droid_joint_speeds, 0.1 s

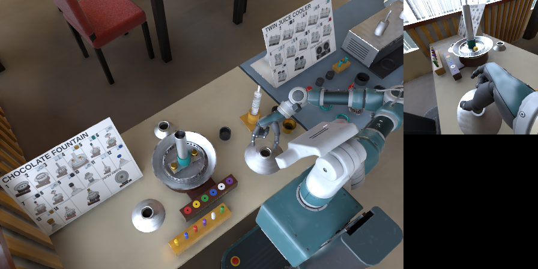R joints 61 83 -82 119 135 -49 -23, 339 -158 135, -50 50 -71, 71 70 -1, 46, tips 15 5 125, 15 88 125, 6 43 74, -10 40 66, -21 40 59. Torso joints 607. Base. Camera -21 362 1222, 43 -28 -86, -59 -81 -3

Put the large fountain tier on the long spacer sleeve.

[-0.25, -0.06, -0.09, -0.33, 0.17, 0.00, -0.53, 0.52, 0.000, 0.000, 0.000, 0.000, 0.000, 0.000, 0.000, 0.000, 0.000, 0.000, 0.000, 0.000, 0.000, 0.000, 0.000, 0.000, 0.000, 0.000, 0.00]
